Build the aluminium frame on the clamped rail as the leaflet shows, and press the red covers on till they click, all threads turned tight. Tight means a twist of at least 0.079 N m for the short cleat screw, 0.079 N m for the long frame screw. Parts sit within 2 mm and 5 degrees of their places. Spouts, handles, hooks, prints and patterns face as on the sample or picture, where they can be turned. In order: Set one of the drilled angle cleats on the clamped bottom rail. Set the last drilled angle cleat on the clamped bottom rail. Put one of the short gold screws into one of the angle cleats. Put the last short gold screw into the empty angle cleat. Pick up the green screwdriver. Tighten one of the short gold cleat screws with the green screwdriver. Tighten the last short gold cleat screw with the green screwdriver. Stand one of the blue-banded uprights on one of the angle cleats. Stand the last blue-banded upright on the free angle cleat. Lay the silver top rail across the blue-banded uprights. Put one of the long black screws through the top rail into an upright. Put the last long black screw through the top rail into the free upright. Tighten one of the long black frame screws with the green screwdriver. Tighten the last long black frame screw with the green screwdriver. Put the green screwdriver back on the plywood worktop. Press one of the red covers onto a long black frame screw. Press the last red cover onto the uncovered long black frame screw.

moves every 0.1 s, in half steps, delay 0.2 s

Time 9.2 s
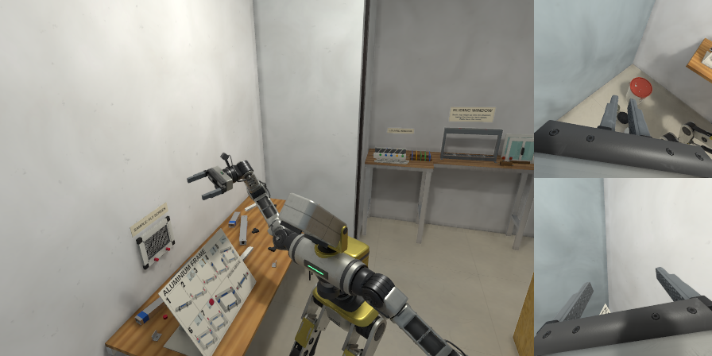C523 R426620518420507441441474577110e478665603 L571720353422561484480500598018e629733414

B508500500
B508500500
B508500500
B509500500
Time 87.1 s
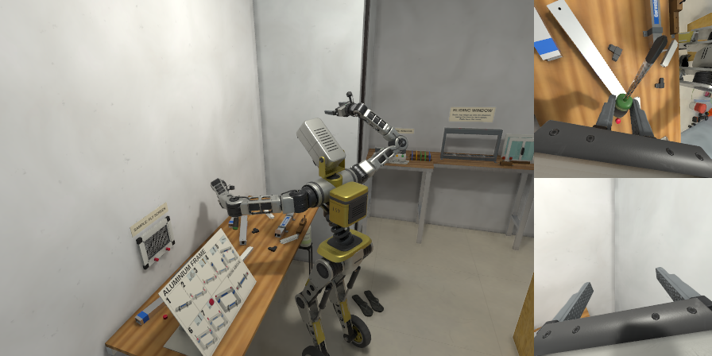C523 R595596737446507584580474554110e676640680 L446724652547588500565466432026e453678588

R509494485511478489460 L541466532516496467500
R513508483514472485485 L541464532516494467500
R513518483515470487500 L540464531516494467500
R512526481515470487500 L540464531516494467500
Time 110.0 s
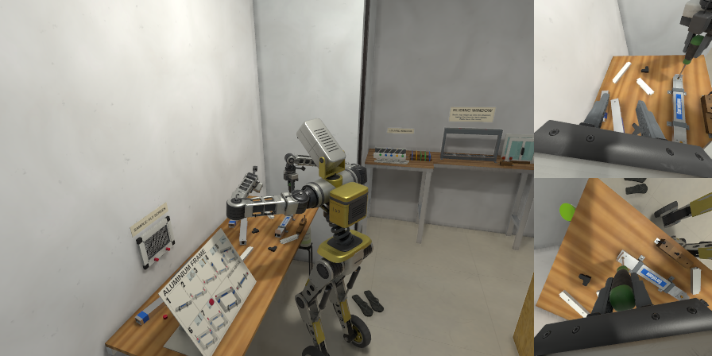C523 R527722716500600500543500410028e597682724 L468695675496562579588539473048e457665561

R500494500500414500500
R500498500500398500500
R500500500500394500500
R500500500500392500500
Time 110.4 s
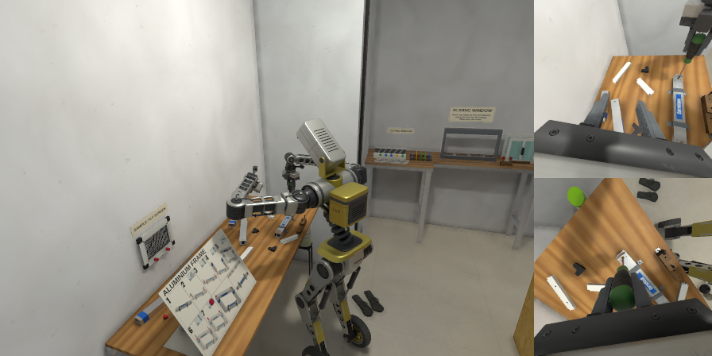C523 R527720716500600500578500437028e597680724 L468695675496562579588539473048e457665561

R500500500500392500500
R500498500500394500500
R500498500500394500500
R500500500500394500500
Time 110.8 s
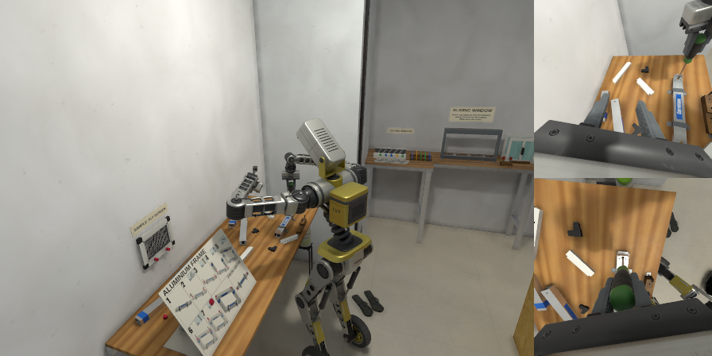C523 R527720716500600500598500522028e597679724 L468695675496562579588539473048e457665561

R500500500500392500500
R500500500500392500500
R500500500500394500500
R500500500500394500500
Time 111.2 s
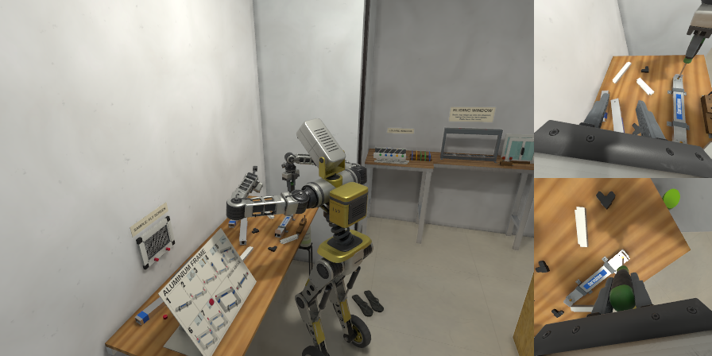C523 R527720716500600500560500580028e597679724 L468695675496562579588539473048e457665561

R500500500500392500500
R500500500500392500500
R500500500500394500500
R500498500500394500500
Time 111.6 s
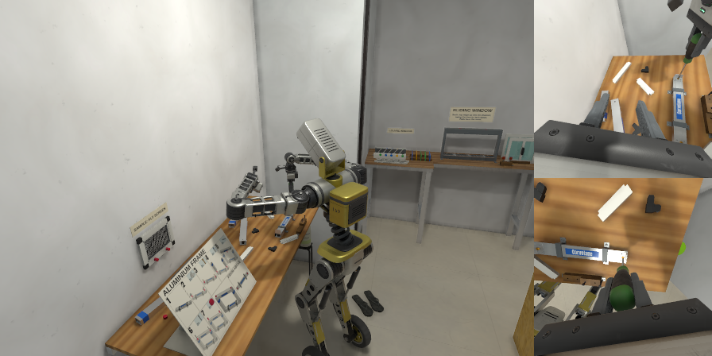C523 R527720716500600500474500597028e597678724 L468695675496562579588539473048e457665561

R500498500500392500500
R500500500500392500500
R500500500500394500500
R500500500500394500500
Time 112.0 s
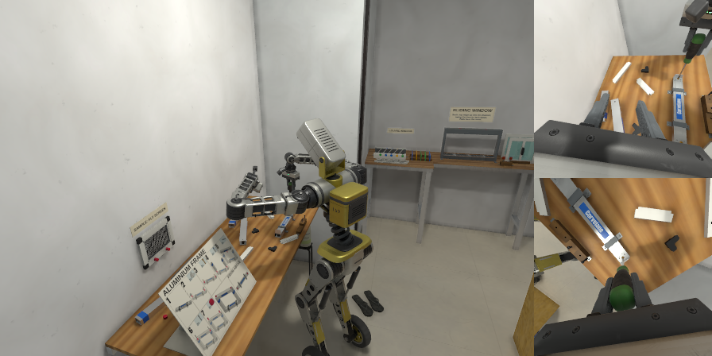C523 R527720716500600500418500557028e597677725 L468695675496562579588539473048e457665561

R498498499500392500500
R498498499500392500500
R500500500500400500500
R500508500501438498500
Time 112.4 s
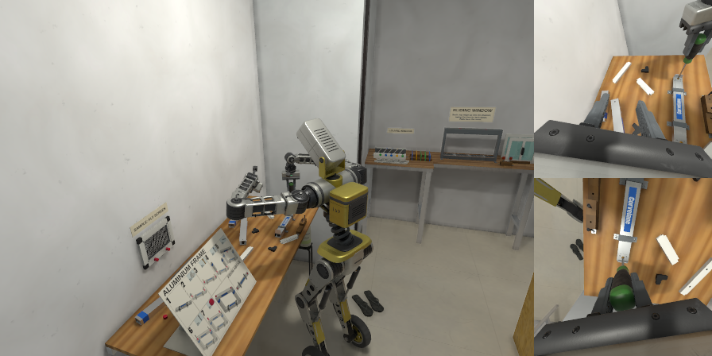C523 R526720716500600500404500471028e597677725 L468695675496562579588539473048e457665561

R500512500501486498500
R500510500500542500500
R500506500499586502500
R500504500500604500500
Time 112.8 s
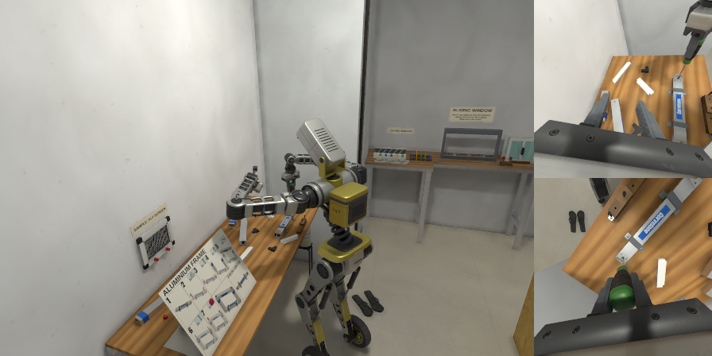C523 R526722716500600500409500458028e597677724 L468695675496562579588539474048e457665561

R500504500500608500500
R500504500500610500500
R502504501499610502500
R502504501500610500500
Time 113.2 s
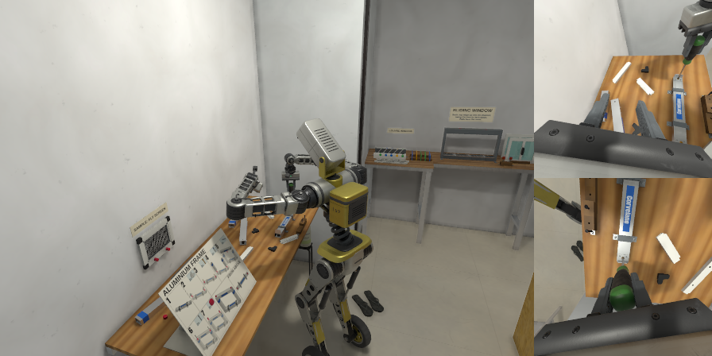C523 R526722716500600500403500525028e597678724 L468695675496562579588539474048e457665561

R500504500500610500500
R500504500500610500500
R500504500500608500500
R500504500500608500500
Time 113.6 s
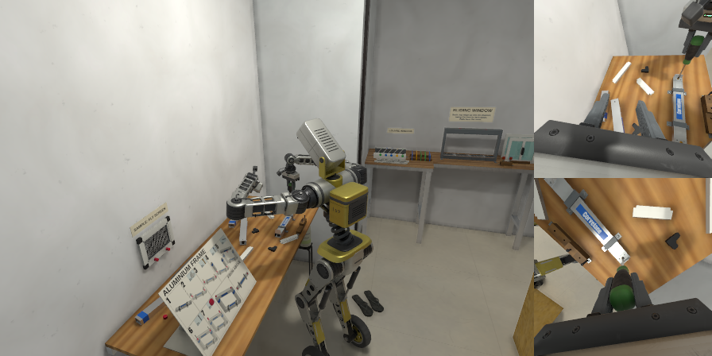C523 R526722716500600500451500587028e597679724 L468695675496562579588539474048e457665561

R500504500500610500500
R500504500500610500500
R500504500500610500500
R500504500500610500500
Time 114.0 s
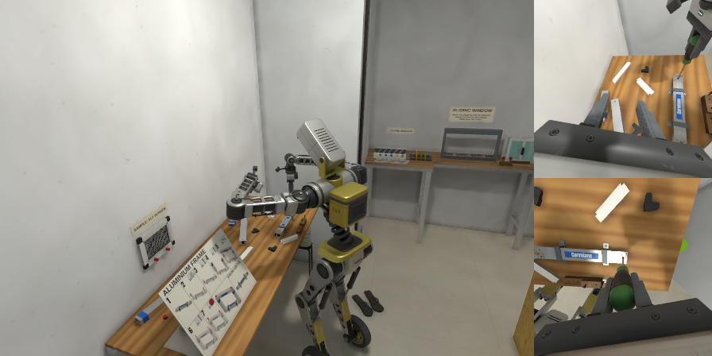C523 R526722716500600500529500596028e597680724 L468695675496562579588539474048e457665561

R500504500500610500500
R501504498500610500500
R501504498500610500500
R500504500500608500500
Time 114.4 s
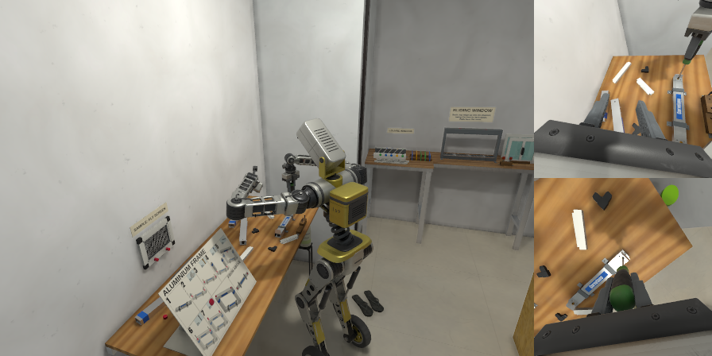C523 R527722716500600500594500535028e597681724 L468695675496562579588539474048e457665561

R500504500500608500500
R500504500500610500500
R500504500500610500500e500502500
R500504500500610500500
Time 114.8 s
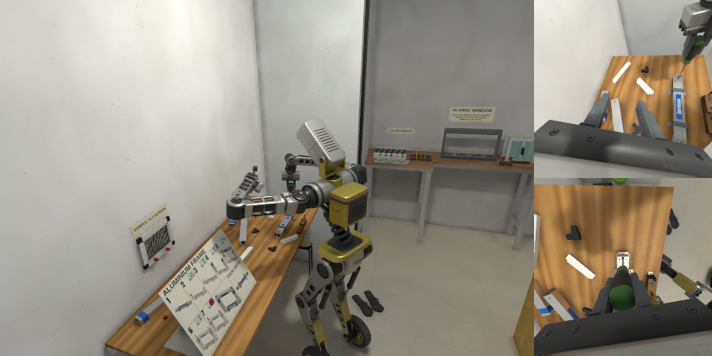C523 R527722716500600500594500467028e597682724 L468695675496562579588539474048e457665561

R500504500500602500500
R500504500500564500500
R500504500500524500500
hold
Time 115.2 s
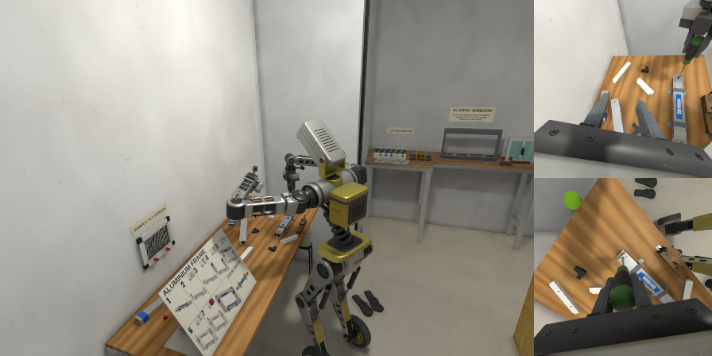C523 R527722716500600500547500411028e597683724 L468695675496562579588539473048e457666561

hold
R500496500500498500500
R500490500500486500500
R500490500500450500500e505476504
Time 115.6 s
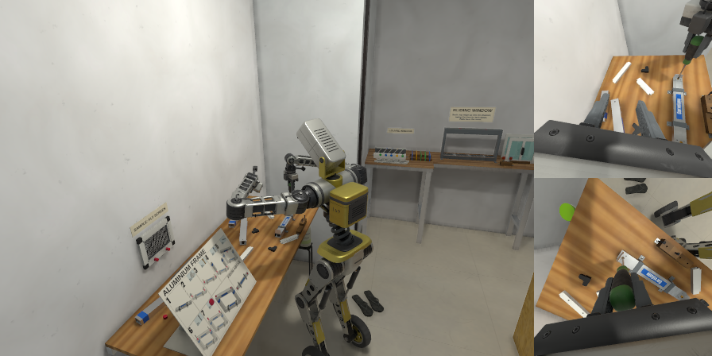C523 R527722716500600500543500410028e597683724 L468695675496562579588539474048e457666561

R500494500500414500500e505474504
R500498500500398500500
R500500500500394500500
R500500500500394500500
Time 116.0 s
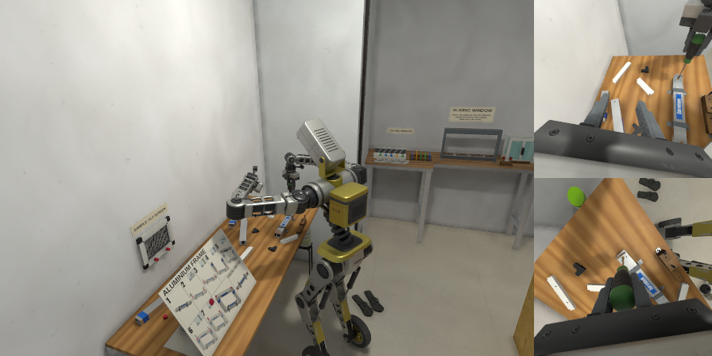C523 R527720716500600500584500445028e597679724 L468695675496562579588539474048e457665561

R500498500500394500500
R500498500500392500500
R500500500500392500500
R500500500500394500500
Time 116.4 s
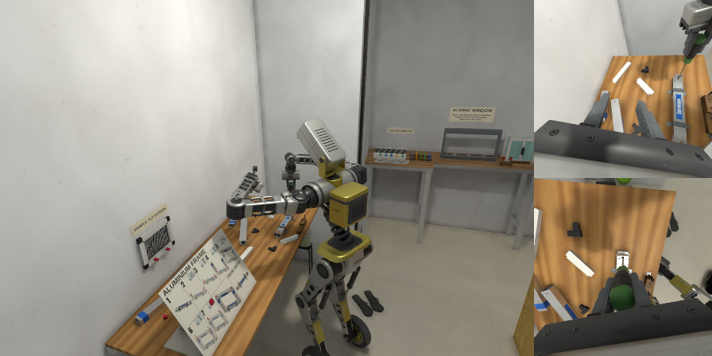C523 R527720716500600500599500512028e597678724 L468695675496562579588539473048e457665561

R500500500500394500500
R500500500500392500500
R500500500500392500500
R500500500500394500500
